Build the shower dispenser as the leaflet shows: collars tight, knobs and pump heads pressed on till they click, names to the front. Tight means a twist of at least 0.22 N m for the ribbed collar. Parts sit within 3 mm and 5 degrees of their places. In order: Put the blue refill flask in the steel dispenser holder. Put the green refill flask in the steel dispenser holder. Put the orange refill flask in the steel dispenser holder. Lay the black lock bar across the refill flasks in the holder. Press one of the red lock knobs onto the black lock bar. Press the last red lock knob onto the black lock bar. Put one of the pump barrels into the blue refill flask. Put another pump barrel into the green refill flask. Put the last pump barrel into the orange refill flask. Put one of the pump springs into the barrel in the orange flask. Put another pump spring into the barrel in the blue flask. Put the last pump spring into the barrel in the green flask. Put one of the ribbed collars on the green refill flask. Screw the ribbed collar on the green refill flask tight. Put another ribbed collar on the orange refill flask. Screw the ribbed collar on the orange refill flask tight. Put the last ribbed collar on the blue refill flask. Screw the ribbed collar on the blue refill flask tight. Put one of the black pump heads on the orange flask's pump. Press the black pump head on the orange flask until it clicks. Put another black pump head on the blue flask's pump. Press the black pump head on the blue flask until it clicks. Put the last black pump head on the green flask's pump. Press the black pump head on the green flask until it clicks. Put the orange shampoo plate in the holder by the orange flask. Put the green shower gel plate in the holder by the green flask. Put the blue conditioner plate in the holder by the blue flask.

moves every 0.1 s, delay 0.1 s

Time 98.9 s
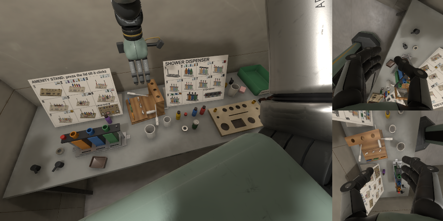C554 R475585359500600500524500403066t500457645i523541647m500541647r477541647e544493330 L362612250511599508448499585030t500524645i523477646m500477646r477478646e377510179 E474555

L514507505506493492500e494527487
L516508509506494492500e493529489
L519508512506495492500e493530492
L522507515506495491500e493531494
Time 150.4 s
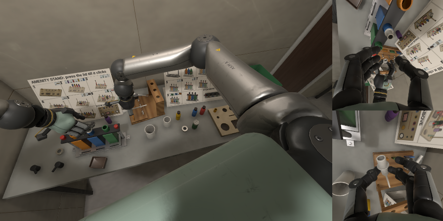C555 R448644357469591528458461582015t500475647i523525646m500507646r477525647e545558348 L419621320521585548430479568034t500527645i523475647m500475647r477475646e363536225 E474555

R504485476512488528500 L532500495516485478500
R505486478512489526500e565530488 L532502498515487477500
R504487482511491524500e558539481 L531504501514488478500
R504491488510494519500e544539479 L529510511512491482500
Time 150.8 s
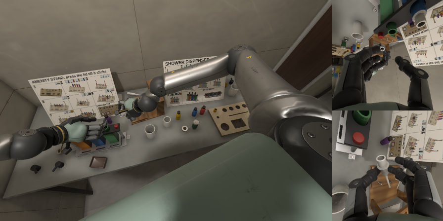C554 R449637348433566534467432566015t500475647i523525646m500507646r477525647e573570345 L433621320532563571411493546034t500527645i523475647m500475647r477475646e361550216 E474555

R504494493508496513500e527527484 L526515521508494487500
R502497496505498509500e513514491 L519515522505497493500
R501499498503499505500e505506496 L511511516
L505507509
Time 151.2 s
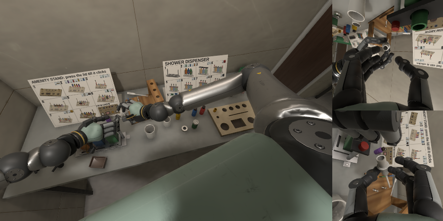C554 R450634345421550536476422557015t500475647i523525646m500507646r477525647e580577340 L442626328535550579408504538034t500527645i523475647m500475647r477475646e363559226 E474555

L503503503
L502500500
hold
hold
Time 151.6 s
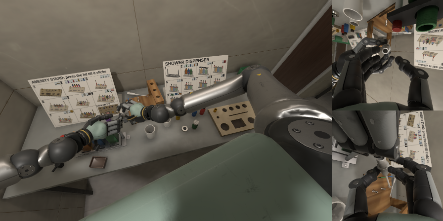C554 R450634345421549536477421557015t500475647i523525646m500507646r477525647e581577340 L443627330535550580408503538034t500527645i523475647m500475647r477475646e363559228 E474555

hold
hold
R500499499
R499499498
hold
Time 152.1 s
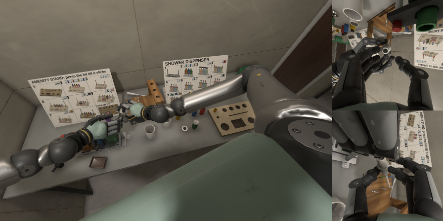C554 R450634345421549536477421557015t500475647i523525646m500507646r477525647e580577340 L443627330535550580408503538034t500527645i523475647m500475647r477475646e363559228 E474555

hold
hold
L505508503503499500500
L510515507505497500500
L510515511
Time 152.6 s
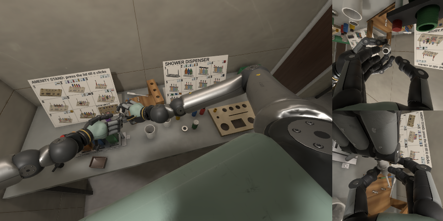C554 R449634345421549536477421557015t500475647i523525646m500507646r477525647e580578341 L444630331534548581407502537034t500527645i523475647m500475647r477475646e364564231 E474555

L507510513
L504505508
hold
L501498499501500500500
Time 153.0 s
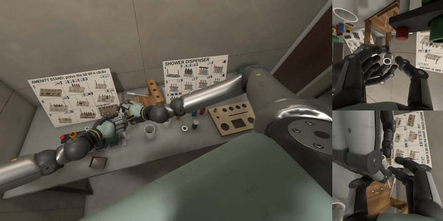C554 R449634344421549536477421557015t500475647i523525646m500507646r477525647e580578340 L447634335533546582407502536034t500527645i523475647m500475647r477475646e366567235 E474555

hold
L501499499
Lt500497500i500502500m500502500r500501500
Lt500494500i500505500m500506500r500505500
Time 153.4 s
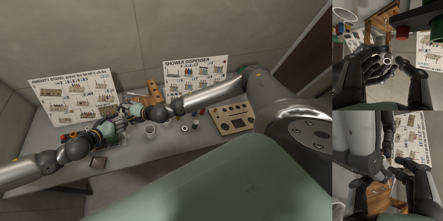C554 R449634345421549536477421557015t500475647i523525646m500507646r477525647e580578340 L447633336533546583407501536033t500526645i523475647m500475647r477475646e366567235 E474555

Lt500491500i500508500m500509500r500508500
Lt500489500i500510500m500511500r500510500
Lt500494500i500507500m500506500r500510500
Lt500494500i500505500m500506500r500505500
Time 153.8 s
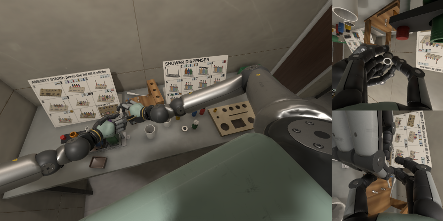C554 R449634345421549536477421557015t500475647i523525646m500507646r477525647e580578340 L447633335533546583407501536016t500518646i523485647m500484647r477485646e366567235 E474555

Lt500500499i500504500m500501499r500504500
Lt500494497i500502499m500505498r500500499
Lt500489495i500503498m500507497r500502498
Lt500486494i500504498m500509497r500504498
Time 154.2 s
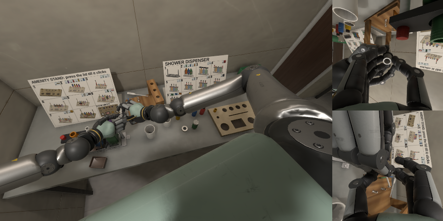C554 R449634345421549536477421557015t500475647i523525646m500507646r477525647e580578340 L447633335533546583407501536014t500516645i523488646m500484647r477488645e366567235 E474555

Lm500510497
Lt500490496m500512496
Lt500491497
Lm500514495
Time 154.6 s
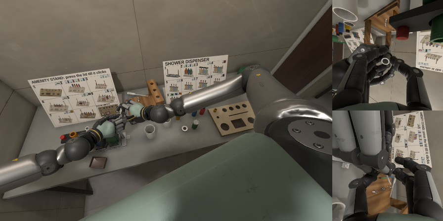C554 R449634344421549536477421557015t500474647i523525646m500507645r477525647e580578340 L447633336533546583407501536013t500513644i523491645m500482648r477491644e366567235 E474555

hold
Rt500492500m500503500
Rt500493499
Rt500493499
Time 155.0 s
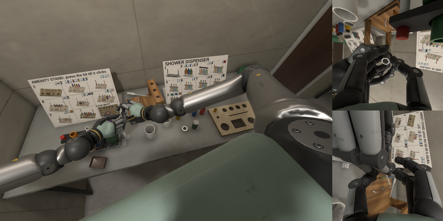C554 R449634345421549536477421557021t500470647i523525646m500508645r477525647e580578340 L447633335533546583407501536013t500513644i523491645m500482648r477491644e366567235 E474555

Rt500493499m500503500
Rt500496499m500503499
Rt500499499m500504499
Rt500502499m500505500
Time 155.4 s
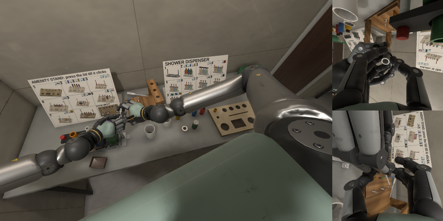C554 R449634345421549536477421557029t500465645i523525646m500512645r477525647e580578340 L447633335533546583407501536013t500513644i523491645m500482648r477491644e366567235 E474555

Rm500506501
Rm500506502
Rm500506501
Rm500506501 Li500501500m500515494
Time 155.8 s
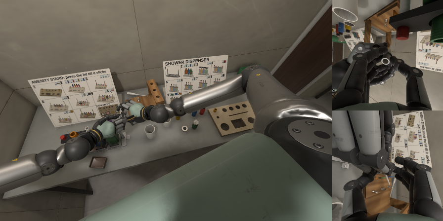C554 R449634345421549536477421557034t500467645i523525646m500519646r477525647e580578340 L447633335533546583407501536013t500513644i523491645m500482648r477491644e366567235 E474555

Rm500505500
Rm500506500
R502499499m500506500
R509494496m500506500
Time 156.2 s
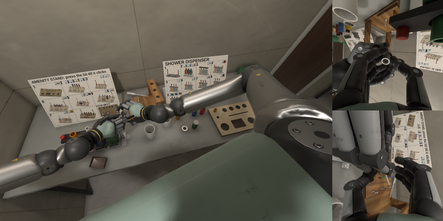C554 R450634345421549536477421557041t500467645i523525646m500525646r477525647e580577340 L447633335533546583407501536013t500513644i523492645m500483648r477491644e366567235 E474555

R517488492m500506500
R525480492498500496500
R527475494496499492500
R521474501494499487500e500452512
